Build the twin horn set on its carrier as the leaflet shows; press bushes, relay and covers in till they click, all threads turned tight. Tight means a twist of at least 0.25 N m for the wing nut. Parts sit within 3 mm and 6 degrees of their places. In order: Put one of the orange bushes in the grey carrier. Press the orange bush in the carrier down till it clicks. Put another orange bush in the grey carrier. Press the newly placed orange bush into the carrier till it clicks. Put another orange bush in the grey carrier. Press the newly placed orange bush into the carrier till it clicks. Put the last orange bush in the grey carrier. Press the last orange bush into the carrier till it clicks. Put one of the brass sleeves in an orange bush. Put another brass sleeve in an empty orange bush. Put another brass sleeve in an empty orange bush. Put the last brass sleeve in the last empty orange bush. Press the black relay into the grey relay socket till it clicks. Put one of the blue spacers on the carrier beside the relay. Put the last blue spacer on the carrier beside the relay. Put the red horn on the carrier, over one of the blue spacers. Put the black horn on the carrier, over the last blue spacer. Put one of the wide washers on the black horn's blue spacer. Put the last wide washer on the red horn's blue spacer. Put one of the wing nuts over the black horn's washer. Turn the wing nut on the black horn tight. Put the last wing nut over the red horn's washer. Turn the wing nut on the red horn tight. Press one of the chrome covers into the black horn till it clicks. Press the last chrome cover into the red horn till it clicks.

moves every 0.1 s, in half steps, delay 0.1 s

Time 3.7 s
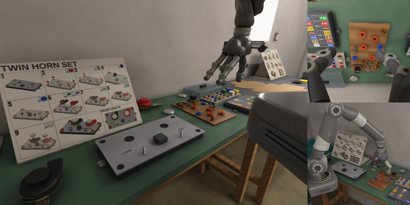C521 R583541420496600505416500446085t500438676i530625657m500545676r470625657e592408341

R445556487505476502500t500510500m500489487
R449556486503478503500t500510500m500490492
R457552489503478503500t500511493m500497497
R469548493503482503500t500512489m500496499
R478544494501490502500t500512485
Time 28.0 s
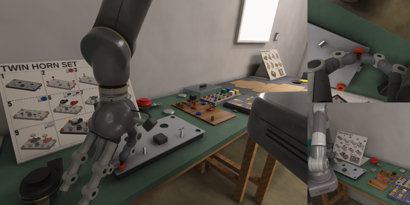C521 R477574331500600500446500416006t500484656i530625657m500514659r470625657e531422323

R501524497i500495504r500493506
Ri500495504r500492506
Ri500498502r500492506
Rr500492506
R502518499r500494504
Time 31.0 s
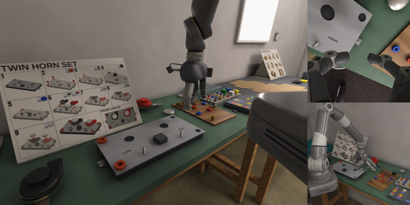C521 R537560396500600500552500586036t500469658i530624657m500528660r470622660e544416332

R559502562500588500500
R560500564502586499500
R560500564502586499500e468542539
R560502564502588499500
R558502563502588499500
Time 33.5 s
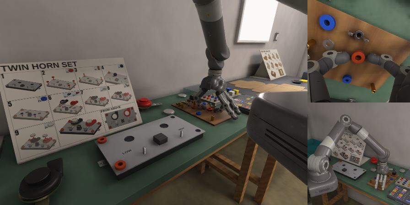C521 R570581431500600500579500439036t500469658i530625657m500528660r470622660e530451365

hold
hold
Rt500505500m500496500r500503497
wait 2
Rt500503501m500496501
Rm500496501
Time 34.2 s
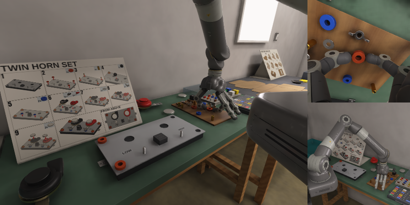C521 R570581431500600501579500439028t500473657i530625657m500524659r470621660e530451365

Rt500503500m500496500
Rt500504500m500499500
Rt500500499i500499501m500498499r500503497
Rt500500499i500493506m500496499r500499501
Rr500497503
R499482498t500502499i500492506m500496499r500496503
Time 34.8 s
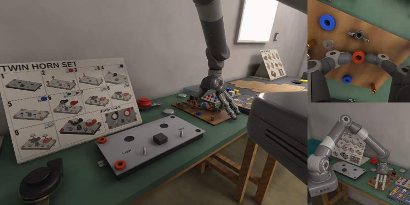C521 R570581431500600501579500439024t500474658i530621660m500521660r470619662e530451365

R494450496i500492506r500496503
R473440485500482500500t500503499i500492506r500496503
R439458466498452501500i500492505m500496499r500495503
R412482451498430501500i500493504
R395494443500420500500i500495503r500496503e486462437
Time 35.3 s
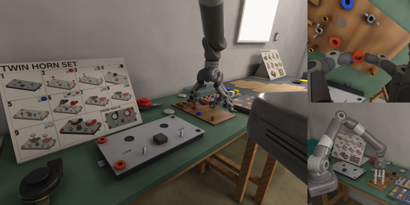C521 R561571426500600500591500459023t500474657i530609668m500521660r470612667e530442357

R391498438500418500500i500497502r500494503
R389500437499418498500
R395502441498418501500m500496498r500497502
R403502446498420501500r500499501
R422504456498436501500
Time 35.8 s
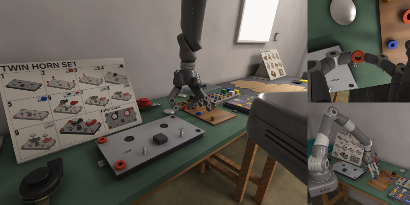C521 R529571408500600500590500544023t500474658i530605671m500521660r470607670e527431339

R442510469498462501500
R467512483499482503500
R486506493501494502500
hold
hold
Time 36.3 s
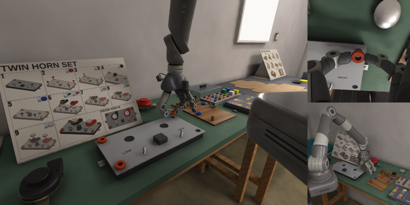C521 R520573404500600500580500561023t500474658i530605671m500521660r470606671e526431337

hold
R502508499
R502514499
R502516499
R502514499
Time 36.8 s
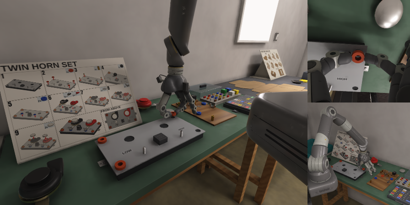C521 R520575403500600500580500560023t500474658i530605671m500521660r470606671e526432337

R502508499
hold
hold
Rt500502500m500497499
R500498500t500501500m500499500
R500496500t500499500m500501500
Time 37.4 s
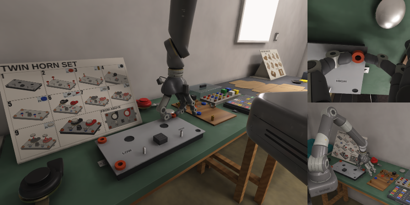C521 R520576403500600500580500560023t500474658i530605671m500521660r470606671e526433338

R500496500t500498500m500502500
R500496500t500496500m500503500
R500494500t500496500m500503500
R500488500t500498500i500504498m500504500r500503498
R502484499i500511493r500511493
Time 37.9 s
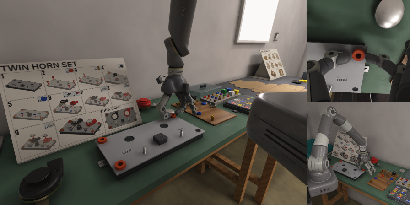C521 R520575403500600500580500560030t500471658i530605671m500524660r470606671e526432338

Ri500514490r500514490
R500498500i500513490r500513490
Ri500509493r500509493
Ri500506495r500506495
Rt500505500m500495500
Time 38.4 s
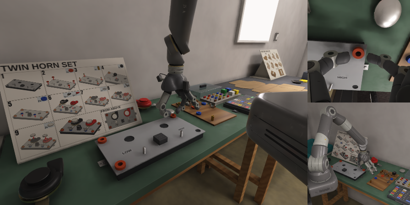C521 R520573403500600500580500560033t500470658i530623659m500527660r470623659e527431337

Rt500513500m500488500
Rt500512500m500488500r500501499
Rt500510500m500494500
Rt500496500m500499499
Rt500498499i500497503m500496498r500496503
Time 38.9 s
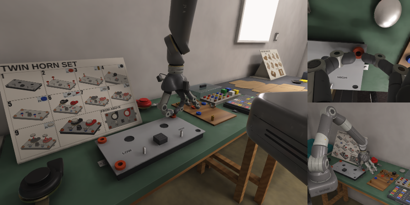C521 R520573403500600500580500560010t500482658i530624657m500516661r470624657e527431337

Rt500500499i500501500m500498500r500501500
Rt500505500r500501499
Rt500501500i500501499m500499500
Rt500502499i500498502m500496498r500497503
Rt500501500i500501499m500499500r500501500
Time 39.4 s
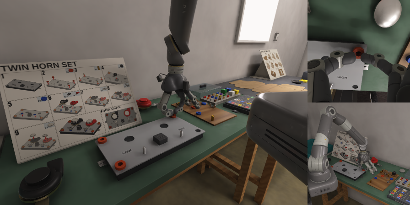C521 R520573403500600500580500560008t500482658i530624658m500513660r470624657e527431337

R500502500t500502499i500499501m500497499r500496503
Rt500502500i500502498m500502501r500501499
R500502500r500502498
R500502500r500505496
R500506500i500503497r500505496
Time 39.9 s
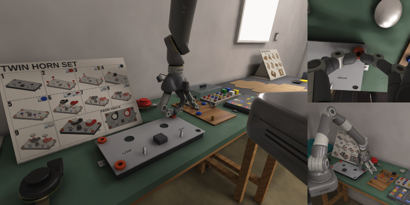C521 R520574403500600500580500560006t500484657i530622659m500513660r470621660e527431337

R500510500
R500512500r500501499
R500518500r500501499
R500522500i500502498m500499500r500501499
R502524499t500502500i500498501m500497500r500498502
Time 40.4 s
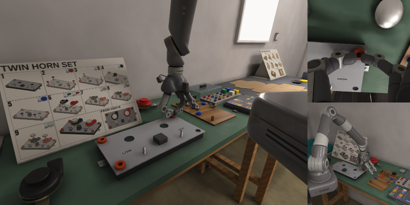C521 R520574403499600500580500560007t500484656i530622659m500514658r470623659e526432338

R502524499i500496504r500495504
Ri500495504r500494505
Ri500497502r500495504
hold
R502518499t500501502i500497502
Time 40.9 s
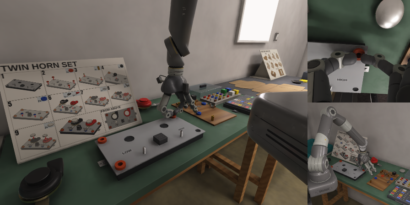C521 R520575403499600501580500560007t500484655i530615665m500514657r470614666e526432338

R502506499t500498502i500501499m500501502r500504497
R503488501t500491503i500506495m500509503r500505496
R506462504t500486502i500510492m500515502r500505496
R511440511500494500500t500487501i500509493r500505496
R517454517500468500500m500508501r500505496e527474498
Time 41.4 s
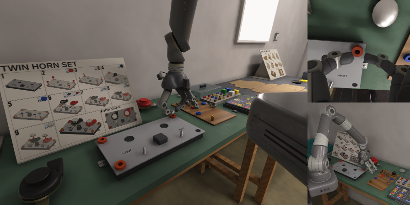C521 R521567404500600500579500562029t500473658i530623658m500525659r470617664e529428335

R523480525501440502500r500505496e532482522
R525494531501424502500r500505495e541486538
R528496532501416502500r500504496
R530498533501414504500r500504496
R533498534501416504500r500503497
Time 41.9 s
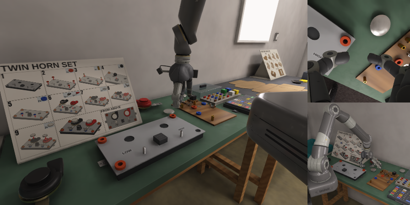C521 R528565411498600500527500596036t500469657i530624658m500528660r470620661e538425342

R534498536501416504500
R534500536499414503500
R534500536499414503500r500503497
R535500538499416503500r500503497
R535500538497416503500r500506495e536512542
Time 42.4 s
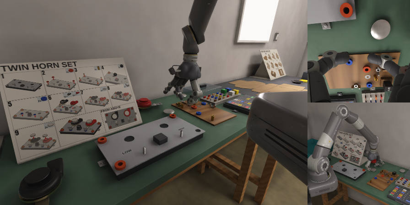C521 R537564421496600497447500585036t500469658i530624658m500528660r470618663e552424355

R534502536497414503500r500507494
R531502535498414501500r500508493
R531502535498416501500r500503497
R528504532496416501500
R524508529496418501500
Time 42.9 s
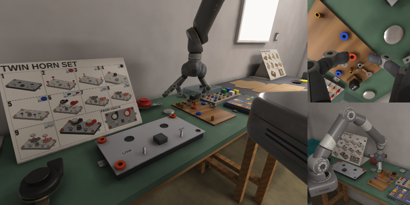C521 R546565432499600491401500511036t500469658i530624658m500528660r470624657e564429367

R524514527498430501500
R521520526499448498500
R516534517499472498500
R508542510
R503528503
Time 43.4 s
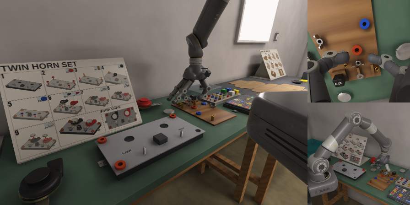C521 R551571437503599489405500470036t500469658i530624658m500528660r470625657e568434374

hold
R499500498
hold
hold
hold
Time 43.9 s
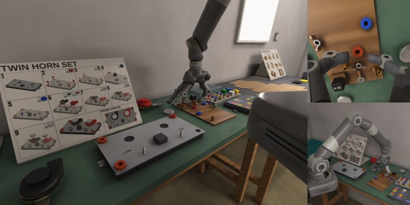C521 R551574437503599490404500471036t500469658i530624658m500528660r470624657e567436375

R501512502e493508503
R501526502
R501532502
R502528499
R502520499
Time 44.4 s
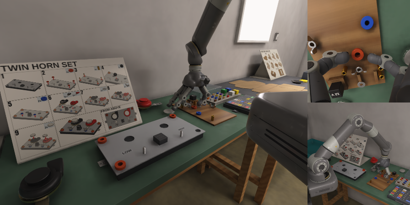C521 R552579438503599490404500471036t500469658i530624658m500528660r470625657e566439377

R500514500
hold
hold
Rt500504500m500496500
Rt500505500m500495500
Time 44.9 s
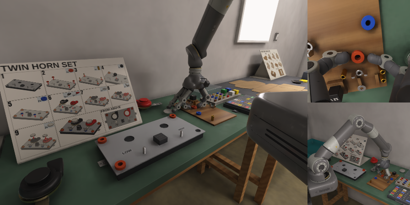C521 R552581438503599490404500471036t500469658i530624658m500528660r470625657e566441379

Rm500495500
Rt500504500m500495500
Rm500495500
Rt500498500m500499500
Rt500499499i500499501m500498499r500497502
Rt500500499i500496504m500497498r500493506
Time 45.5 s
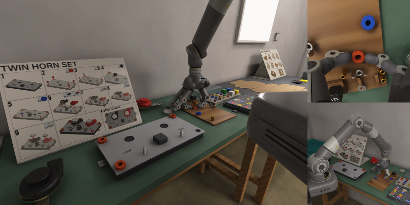C521 R552581438503599490404500471026t500473658i530624658m500522660r470625657e566441379

R500496500t500503499i500493506m500496499r500493506
R501468497i500493506r500492506
R498442490500504500500i500494504r500492506
R493448466500526500500t500503499i500496503r500492506
R490470442500552500500i500497502m500496498r500494505
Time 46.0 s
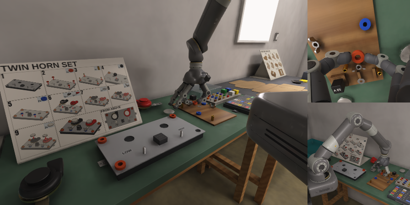C521 R551573436502599490403500475024t500473658i530615665m500521660r470615664e567437375

R487488423500570500500i500494504r500493505
R485496413500580500500e477460449
R485500409498582501500e477462447
R483500408498582501500i500496502m500496499r500497501
R482500406497582499500
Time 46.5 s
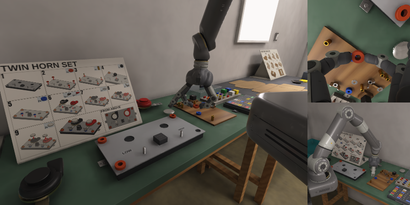C521 R547571414495599491410499544024t500474657i530609669m500521660r470607670e563425362

R482498406497582499500
R482498406498584501500
R484500407498582501500
R485502413498582501500
R486502426500576500500
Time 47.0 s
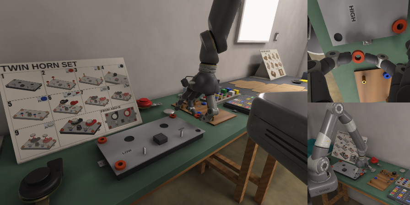C521 R542571388490599497469500595024t500474657i530606670m500521660r470605671e559416346

R490508442499554498500
R492512458497528499500
R496510478498510501500
Ri500499501
R500500500500500500500
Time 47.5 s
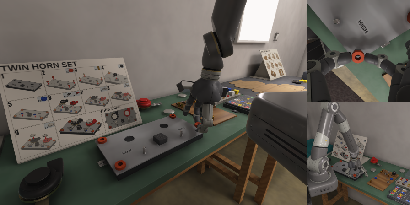C521 R540573376490599500505500600024t500474657i530606670m500521660r470605671e557413338

hold
R500500500
hold
R500506500
R498514501
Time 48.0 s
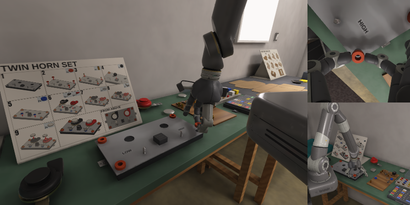C521 R540573376490599500505500600024t500474657i530605671m500521660r470605671e557413338

R500516500
R499514498
hold
R500502500
hold
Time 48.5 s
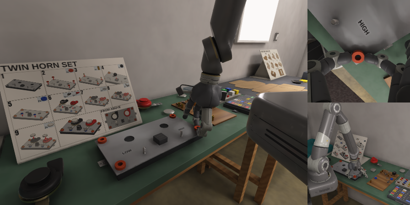C521 R540576376490599500505500600024t500474657i530605671m500521660r470605671e556415342

hold
R500498500t500502500m500497499
Rt500501500m500499500
R500498500t500499500m500501500
R500496500t500498500m500502500
R500494500t500496500m500503500
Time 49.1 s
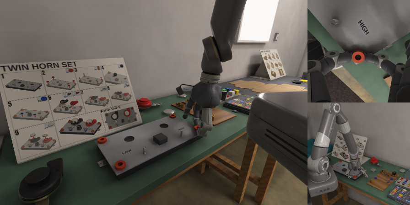C521 R540576376490599500505500600026t500473658i530605671m500522661r470605671e556415342

R500494500m500503500
R500490500t500498500i500505497m500504500r500505497
R500486500t500500499i500512492r500511493
R502488499t500501500i500514490r500512492
Ri500512490r500511492
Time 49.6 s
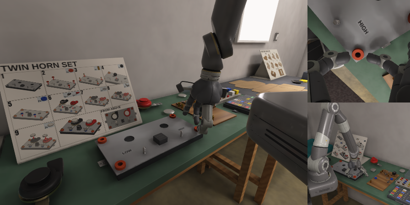C521 R540573376490599500505500600033t500470657i530613666m500527661r470612666e557413339

Ri500508493r500509493
Ri500506495r500507495
Rt500504500m500495499r500505496
R500502500500500496500t500512500m500487499
R498502501501500491500
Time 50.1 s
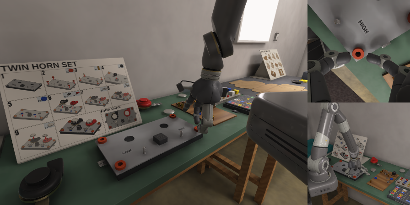C521 R540573376490600500505500600029t500473658i530624657m500525660r470624658e557413338

R497502499500500489500t500510500m500495500
R499502498501500491500t500499500
R500502500501500491500t500497499i500497503m500497499r500502498
R500502500499500492500t500499500i500501500m500497500r500504497
R500506500t500500499m500499500
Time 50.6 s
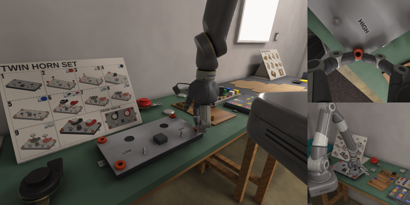C521 R540573376499600500505500600012t500480658i530624658m500515660r470620661e549415334

R500510500t500503499i500498501m500497499r500501499
R501512502t500501500i500500499m500499500r500502498
R500516500t500502500i500499500m500497499r500498502
R500518500i500499501r500494505
R499522498i500498502r500493506
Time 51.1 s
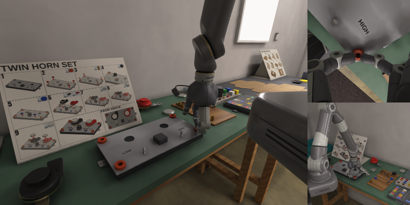C521 R540575376500600500505500600009t500481656i530618662m500514658r470623658e547416335

Ri500498502r500494505
R500520500i500497502r500494504
hold
Rm500497502r500496503
R500516500i500504497r500496503
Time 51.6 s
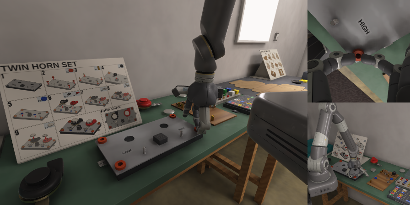C521 R540575376500600500505500600009t500481655i530611668m500514656r470613666e547416336

R500502500t500500502m500499502r500501500e493502494
R500486500t500498503i500509493m500503503r500508494
R499470498t500496502i500506495m500507502r500510492
R502460499i500511491
R502464499r500505496
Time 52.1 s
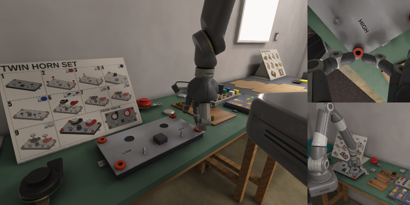C521 R540571376500600500505500600015t500479657i530616665m500518659r470618663e548415331

R500474500i500509492r500505496
R500486500r500505496
Ri500503497r500505496
R500500500
hold
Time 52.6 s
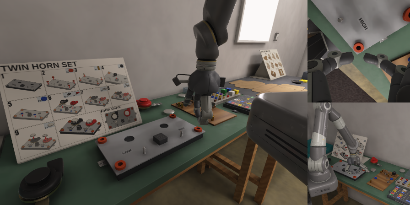C521 R540566376500600500505500600019t500477658i530623659m500520660r470623658e551411327

Rm500501501
Rt500492508m500508508
Rt500473518m500530518
Rt500448521m500547519
Rt500443512m500554510
Rt500457502
